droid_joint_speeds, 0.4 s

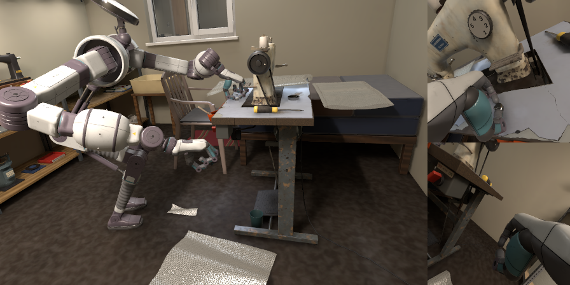R joints -31 64 46 115 37 -10 36, 557 -631 622, 42 -1 -91, 91 -3 42, 0, tips 24 44 133, 27 73 136, 8 54 93. L joints 110 12 -74 103 32 -102 80, 755 -164 764, 5 1 -100, -100 -6 -6, 8, tips 25 -37 134, 27 -75 134, 9 -56 79. Torso joints 215. Base. Camera 522 -1602 1132, 6 92 -39, 99 -10 -8

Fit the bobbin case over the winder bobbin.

[0.00, 0.00, 0.00, 0.00, 0.00, 0.00, 0.00, 1.00, 0.000, 0.000, 0.000, 0.000, 0.000, 0.000, 0.000, 0.000, 0.000, 0.00, 0.07, 0.04, 0.08, 0.03, -0.03, -0.02, 1.00, 0.000, 0.000, 0.000, 0.000, 0.000, 0.000, 0.000, 0.000, 0.000, 0.000, 0.000, 0.000, 0.000]
